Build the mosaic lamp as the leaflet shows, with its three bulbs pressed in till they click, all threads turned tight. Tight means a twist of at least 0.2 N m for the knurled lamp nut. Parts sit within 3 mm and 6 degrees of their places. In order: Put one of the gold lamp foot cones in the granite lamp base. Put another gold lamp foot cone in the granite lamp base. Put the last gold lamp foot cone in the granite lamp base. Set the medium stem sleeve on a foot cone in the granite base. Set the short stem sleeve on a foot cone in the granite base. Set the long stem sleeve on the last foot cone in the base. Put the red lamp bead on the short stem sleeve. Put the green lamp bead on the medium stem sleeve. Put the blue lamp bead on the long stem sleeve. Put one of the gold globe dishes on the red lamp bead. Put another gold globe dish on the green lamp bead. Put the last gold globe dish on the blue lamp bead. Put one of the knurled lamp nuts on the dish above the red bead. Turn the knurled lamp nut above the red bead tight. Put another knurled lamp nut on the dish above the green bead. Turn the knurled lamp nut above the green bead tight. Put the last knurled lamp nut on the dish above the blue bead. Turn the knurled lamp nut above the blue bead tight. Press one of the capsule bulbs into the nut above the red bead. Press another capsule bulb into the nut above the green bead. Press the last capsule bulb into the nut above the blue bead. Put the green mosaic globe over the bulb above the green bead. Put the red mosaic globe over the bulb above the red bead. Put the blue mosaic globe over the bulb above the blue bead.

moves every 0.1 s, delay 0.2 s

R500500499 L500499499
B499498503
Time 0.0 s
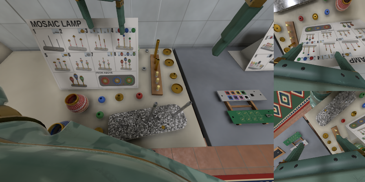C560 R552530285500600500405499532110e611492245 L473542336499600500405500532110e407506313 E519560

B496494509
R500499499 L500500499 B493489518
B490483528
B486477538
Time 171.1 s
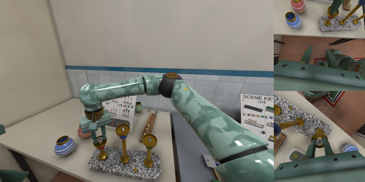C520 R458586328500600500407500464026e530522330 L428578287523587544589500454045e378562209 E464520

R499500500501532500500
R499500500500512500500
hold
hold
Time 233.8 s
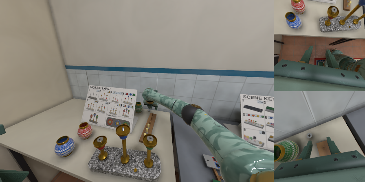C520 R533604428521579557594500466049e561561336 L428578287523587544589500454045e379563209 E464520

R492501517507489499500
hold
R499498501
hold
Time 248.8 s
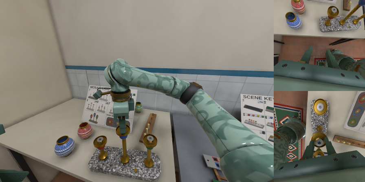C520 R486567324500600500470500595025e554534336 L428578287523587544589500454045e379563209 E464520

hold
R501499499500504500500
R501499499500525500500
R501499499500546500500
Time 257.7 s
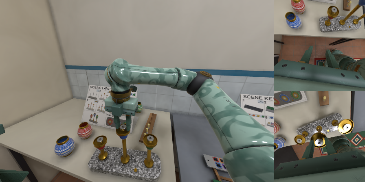C520 R486566324500600500600500494035e557525333 L428577287523587544589500454045e379563209 E464520

R500500499500441500500
R500500499500442500500
R500500499500442500500e497508502
R501500500500442500500e499501500
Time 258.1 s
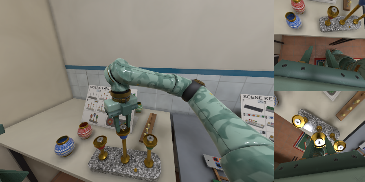C520 R486566323500600500568500573035e554533336 L428577287523587544589500454045e379563209 E464520

R501500500500441500500e501500500
R501500500500441500500e499501500
R500500500500445500465e499504501
R500499499500466500500
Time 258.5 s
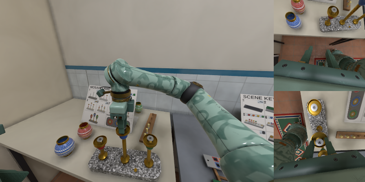C520 R486567324500600500489500599035e554534336 L428578287523587544589500454045e379563209 E464520

R501500499500487500500
hold
R501499499500504500500
R500499499500525500500
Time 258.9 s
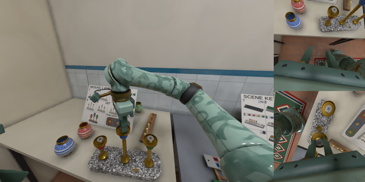C520 R486566324500600500459500591024e554535336 L428577286523587544589500454045e379563209 E464520

R500499499500547500500
R501499499500557500500
R501499499500560500500
R501499499500559500500
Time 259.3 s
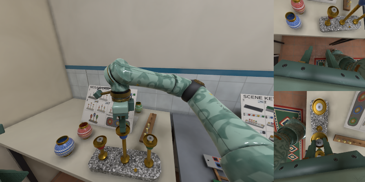C520 R486566324500600500513500599024e556529335 L428577286523587544589500454045e379563209 E464520

R500499499500559500500
R500499499500559500500
R500499499500559500500
R501499499500559500500
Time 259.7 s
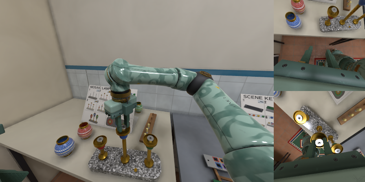C520 R486566324500600500590500544024e557521332 L428577286523587544589500454045e379563209 E464520

R501499499501559500500
R501499499500558500500e501478489
R501499499500559500500
R501499499500559500500
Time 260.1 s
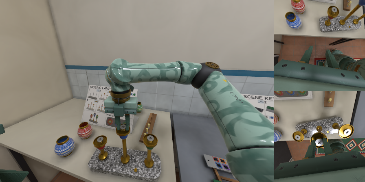C520 R486566324500600500595500469024e559513328 L428577287523587544589500454045e379563209 E464520

R501499499500558500500e499485491
R501499499500558500500e499492495
R501499499500559500500e499499499
R501499499500560500500e499500500
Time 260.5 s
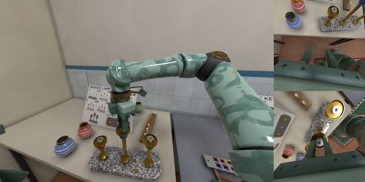C520 R486567324499600500527500404024e559507324 L428578287523587544589500454045e379563209 E464520

R501499499500554500500e499500500
R501499499500534500500
R501499499500513499500
hold
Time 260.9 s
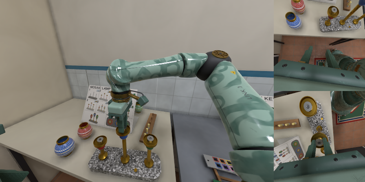C520 R486567324499600500466500406024e559506324 L428578287523587544589500454045e379563209 E464520

hold
R501499499500500500511
hold
hold
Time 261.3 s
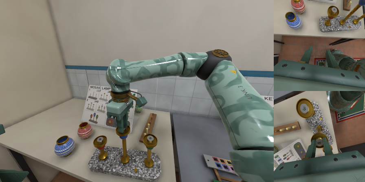C520 R486567324500600500464500407024e558506324 L428577287523587544589500454045e379563209 E464520

hold
R500500500500495500500
R500499500500475500500
R500499499500454500500
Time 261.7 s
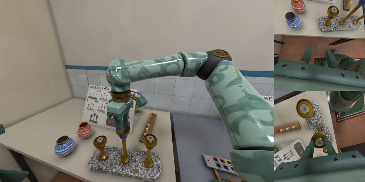C520 R486567324500600500467500406035e558506324 L428577287523587544589500454045e379563209 E464520

R500500500500444500500
R500500500500442500500
R501499500500441500500
R501500499500441500500
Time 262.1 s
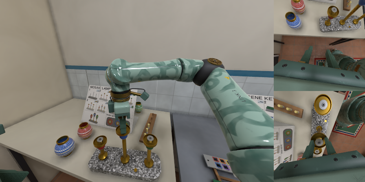C520 R486566324500600500540500409035e558514329 L428577287523587544589500454045e379563209 E464520

R500500499500442500500
R500500499500441500500
R500499500501441500500
R500500499500442500500
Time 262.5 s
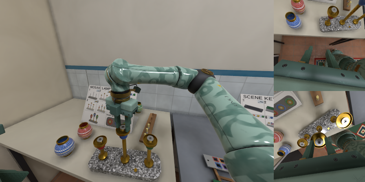C520 R486566324500600500596500473035e557523333 L428577287523587544589500454045e379563209 E464520

R501500499500441500500
R501500500500441500500
R500500500500442500500
R500500499500442499500e494509502
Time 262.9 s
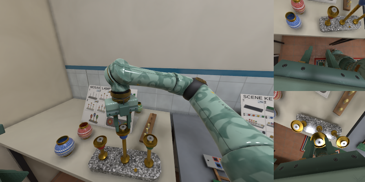C520 R486566324500600500583500556035e555531335 L428577287523587544589500454045e379563209 E464520

R500500499500441500500e500500500
R501499499500441500500e501499500
R501499500500441500500e500500500
R500499500500445500465e500504501
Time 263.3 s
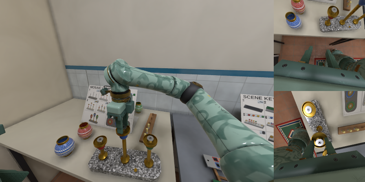C520 R486566324500600500511500599035e554534336 L428577287523587544589500454045e379563209 E464520

R500499500500465500500
R501500499500487500500
hold
hold
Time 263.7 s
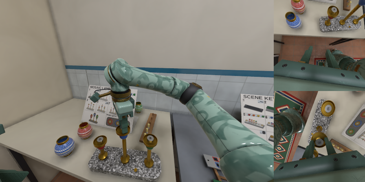C520 R486566324500600500459500591035e554535336 L428577286523587544589500454045e379563209 E464520

hold
R500500500
hold
R500500499500504500500
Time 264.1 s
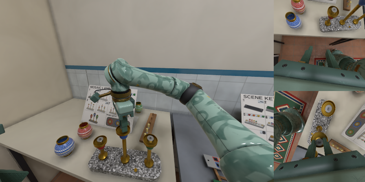C520 R486566324500600500459500591024e554535336 L428577286523587544589500454045e379563209 E464520

R500500499500524500500
R500500499500546500500
R500500499500557500500
R500500499500559500500
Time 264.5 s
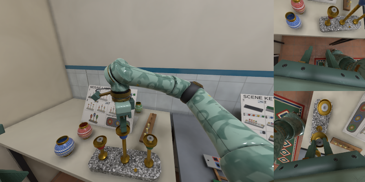C520 R486566324500600500492500600024e555531335 L428577287523587544589500454045e378563209 E464520

R500500499500559500500
R500500499500558500500
R500500500500558500500
R500500500500559500500
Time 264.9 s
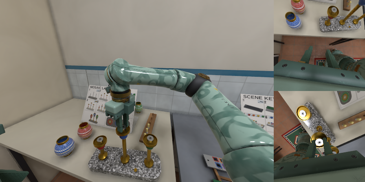C520 R486566324500600500571500570024e557523333 L428577287523587544589500454045e379563209 E464520

R500500500500559500500e504477490
R500500500500559500500
R500500500501558500500
R500500500501559500500
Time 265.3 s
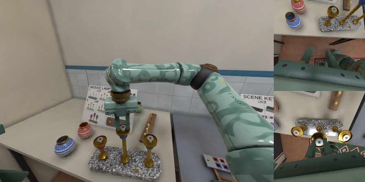C520 R486567324500600500600500490024e558514329 L428578287523587544589500454045e379563209 E464520

R501500500500559500500
R501500500500558500500e499487492
R501500500500558500500e499492495
R501500500500559500500e499498499
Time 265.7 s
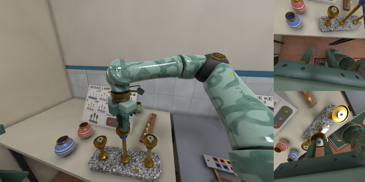C520 R486567324500600500547500412024e559507325 L428578287523587544589500454045e379563209 E464520

R501500500500559500500e500500500
R501500500500554500500e500500500
R501500499500534500500
R501500499500513500500
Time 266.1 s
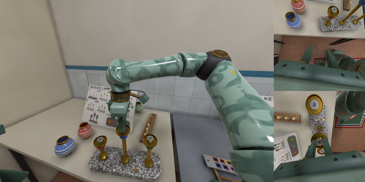C520 R486567324500600500475500403024e558506324 L428578287523587544589500454045e379563209 E464520

hold
hold
R501500499500500500511
hold
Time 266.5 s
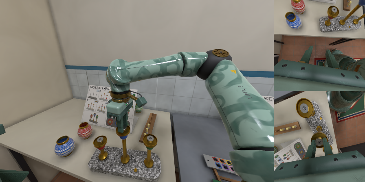C520 R486567324500600500464500407024e558506324 L428578287523587544589500454045e379563209 E464520

R501500499500499500500
hold
R500499500500495500500
R500499500500476500500
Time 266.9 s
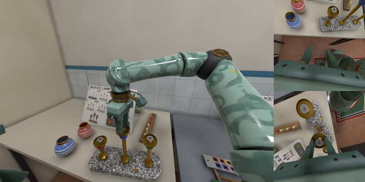C520 R486567324500600500464500407035e558506324 L428578287523587544589500454045e379563209 E464520

R500499500500454500500
R500499500500443500500
R500499499500441500500
R500499499500441500500
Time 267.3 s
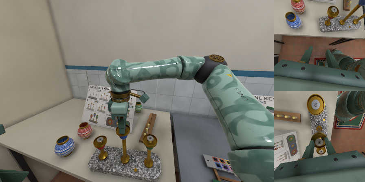C520 R486566324500600500531500405035e558512328 L428578287523587544589500454045e379563209 E464520

R501500499500442500500
R501500500500442500500
R501500500500441500500
R500500499500441500500
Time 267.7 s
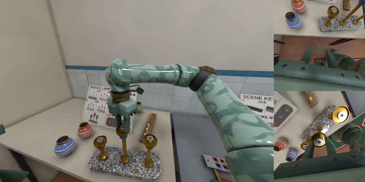C520 R486566324500600500588500452035e558521332 L428578287523587544589500454045e379563209 E464520

R500500499500441500500
R500500499500441500500
R500500500500442500500
R500500500501442500500
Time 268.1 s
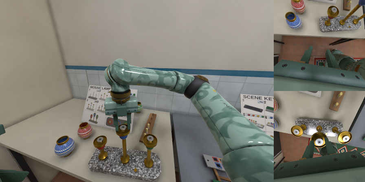C520 R486567324500600500593500537035e556529335 L428578287523587544589500454045e379563209 E464520

R501500499500441500500e497512503
R501499499500441500500e499501500
R501499500500441500500e501500500
R501499500500441500500e500500500
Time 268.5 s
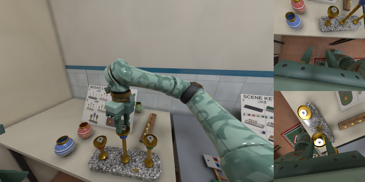C520 R486566324500600500532500595035e554534336 L428578287523587544589500454045e379563209 E464520

R500501500500445499465e499503501
R500499500500466500500
R500499499500487500500
hold
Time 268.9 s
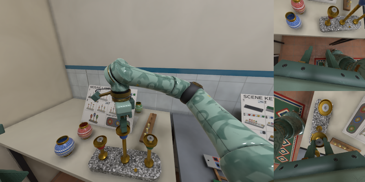C520 R486566324500600500461500592024e554534336 L428577286523587544589500454045e379563209 E464520

R501499500500505500500
R501499500500525500500
R501499499500546500500
R500499499500557500500
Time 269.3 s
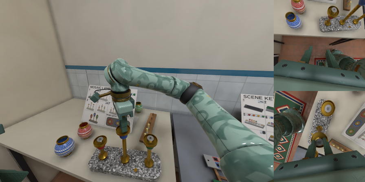C520 R486566324500600500472500596024e554533336 L428577286523587544589500454045e379563209 E464520

R500499499500560500500
R500499499501560500500
R501500499501559500500
R500500500500559500500
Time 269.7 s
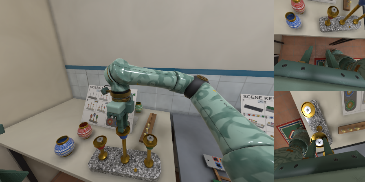C520 R486566324500600500554500584024e557525333 L428577286523587544589500454045e379563209 E464520

R500500500500559500500
R500500500500559500500
R500500500500558500500e502477489
R500500500500559500500
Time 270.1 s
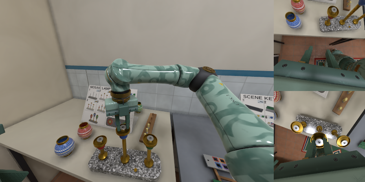C520 R486566324500600500599500512024e558517330 L428577287523587544589500454045e379563209 E464520

R501500500500559500500
R501500500500559499500
R501500500500558499500e498486492
R500499500500559500500e499493496
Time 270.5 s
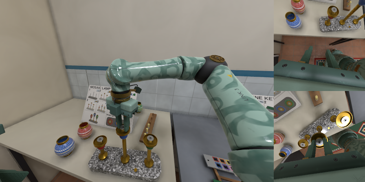C520 R486566324499600500573500432024e559508325 L428577287523587544589500454045e379563209 E464520

R500499500500559500500e499498499
R501499500500559500500e499500500
R501499500500554500500e500503502
R501499499500534500500
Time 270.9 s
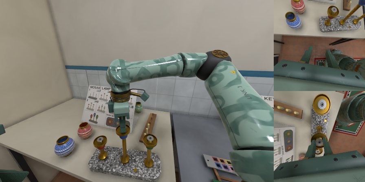C520 R486567324499600500484500401024e558507324 L428578287523587544589500454045e379563209 E464520

R501499499500513500500e499502501
hold
hold
hold
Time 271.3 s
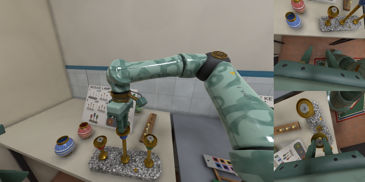C520 R486567324499600500464500407024e559507325 L428578287523587544589500454045e379563209 E464520

hold
R501499499500500500511
hold
hold
R500500500
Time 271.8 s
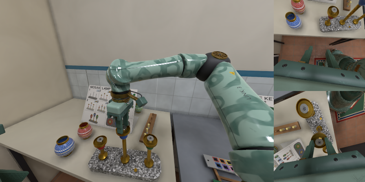C520 R486567324499600500464500407035e559507325 L428577287523587544589500454045e379563209 E464520

R500500500500487500500
R500499500500463500500
R500499500500447500500
R500499500500442500500
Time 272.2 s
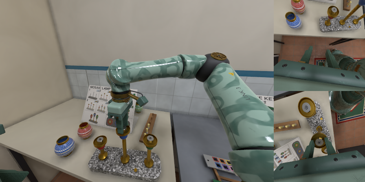C520 R486566324500600500488500401035e559510327 L428578287523587544589500454045e379563209 E464520

R500500499500441500500
R501500499500441500500
R501500499501442500500
R500500500501442500500
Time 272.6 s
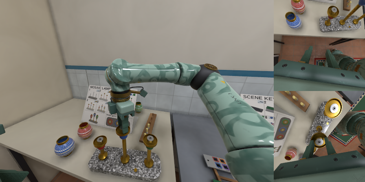C520 R486566324500600500568500427035e558519331 L428578287523587544589500454045e379563209 E464520

R500500500500442499500
R500499499500441499500
R500499499500441500500
R501500499500441500500
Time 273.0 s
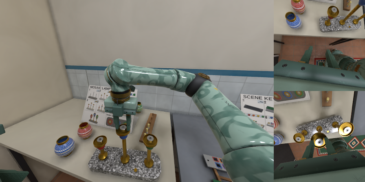C520 R486566324500600500600500504035e556527334 L428578287523587544589500454045e379563209 E464520

R501500500500442500500
R500500499500442500500e496513503
R500500500500455500465e498505501
R501500499500477500500
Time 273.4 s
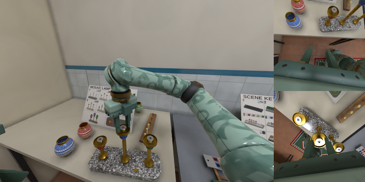C520 R486566324499600500561500579035e554534336 L428578287523587544589500454045e379563209 E464520

R501499499
hold
R500499500500512500500
R500499500500532500500
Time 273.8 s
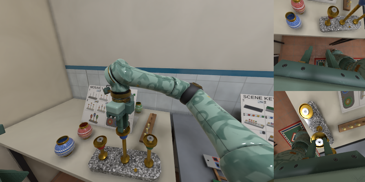C520 R486567324499600500544500590024e554535336 L428578287523587544589500454045e379563209 E464520

R500499500500546500500
R500499500500550500500
R500499500500551500500
R500499500500551500500
